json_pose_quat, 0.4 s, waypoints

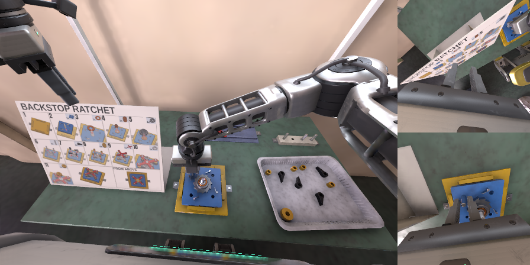R 312 38 62, 0 0 -100, 8 -100 0, 19. L 345 304 331, 0 0 -100, -73 -68 0, 30. Base. Head 4 50. Camera 117 5 499, 64 4 -77, 7 -100 0
{"right": {"position": [0.312, 0.038, 0.062], "rotation": [0.001, -0.999, -0.040, 0.000], "gripper": 0.019}, "left": {"position": [0.345, 0.304, 0.331], "rotation": [0.002, -0.917, 0.399, -0.001], "gripper": 0.030}, "base": [0.000, 0.000, 0.000], "head": [0.068, 0.872]}

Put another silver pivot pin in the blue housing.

{"right": {"position": [0.315, 0.033, 0.092]}, "left": {"position": [0.345, 0.303, 0.331]}, "head": [0.065, 0.872]}
